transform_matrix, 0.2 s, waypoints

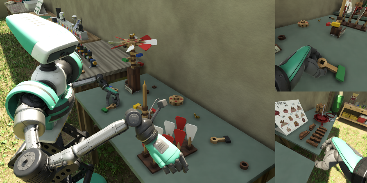R 607 -417 1044, 32 26 -91, 64 -77 0, 32, tips 15 14 124, 16 79 126, 6 43 74, -10 40 66, -21 39 60. L 266 406 756, 1 -62 -79, -100 -2 0, 28, tips 15 -17 124, 15 -75 126, 6 -44 74, -10 -40 66, -21 -39 60. Base. Camera 518 -984 1629, -5 88 -48, 100 4 -3
right matrix: 0.701 0.637 0.320 0.607 0.581 -0.771 0.261 -0.417 0.413 0.003 -0.911 1.044; gripper: 0.032; thumb: 0.015 0.014 0.124; index: 0.016 0.079 0.126; middle: 0.006 0.043 0.074; ring: -0.010 0.040 0.066; little: -0.021 0.039 0.060
left matrix: 0.021 -1.000 0.012 0.266 -0.788 -0.024 -0.615 0.406 0.616 0.003 -0.788 0.756; gripper: 0.028; thumb: 0.015 -0.017 0.124; index: 0.015 -0.075 0.126; middle: 0.006 -0.044 0.074; ring: -0.010 -0.040 0.066; little: -0.021 -0.039 0.060
base: 0.000 0.000 0.000

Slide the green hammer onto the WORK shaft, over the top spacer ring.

right matrix: 0.701 0.637 0.320 0.608 0.581 -0.771 0.262 -0.417 0.413 0.002 -0.911 1.044; index: 0.016 0.080 0.126; middle: 0.006 0.044 0.073
left gripper: 0.022; thumb: 0.015 -0.021 0.124; index: 0.015 -0.069 0.126
